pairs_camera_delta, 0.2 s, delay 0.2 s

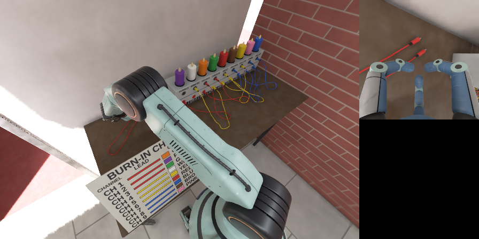R -260 -39 876, 14 -1 99, 94 -32 -14, 24, tips 0 -20 132, 17 10 132, -17 10 132. Base. Head -28 54. Camera 749, 0 -59 -81

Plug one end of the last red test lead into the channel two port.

position x=+4 y=-2 z=+34 rotation rx=+0.0 ry=+1.1 rz=+1.5 grip=+1 thumb thumb_x=+0 thumb_y=+0 thumb_z=+0 index index_x=+0 index_y=-1 index_z=+0 middle middle_x=+0 middle_y=+0 middle_z=+0 | base forward=+0 left=+0 turn_left=+0.0
